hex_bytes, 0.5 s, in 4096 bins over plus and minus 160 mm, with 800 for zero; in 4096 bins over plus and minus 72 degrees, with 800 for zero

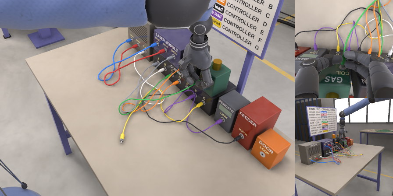R 183 728 816, 7 100 5, -57 0 82, 3, tips 0 -15 160, 15 9 161, -15 13 161. Base. Camera 874, 0 70 71, 100 0 0

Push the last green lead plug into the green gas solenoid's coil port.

78380580E800800800FFF800800800800800800800800800800800800
